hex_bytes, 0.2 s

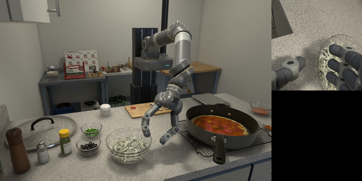R 77 394 620, -41 78 -48, -91 -38 16, 42, tips 0 -34 176, 30 31 178, 0 32 178, -30 31 178. Base. Camera 1415, 0 33 94, 100 0 0

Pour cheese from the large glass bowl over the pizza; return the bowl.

7837F48EE800800800B83800800800800800800800800800800800800800800800
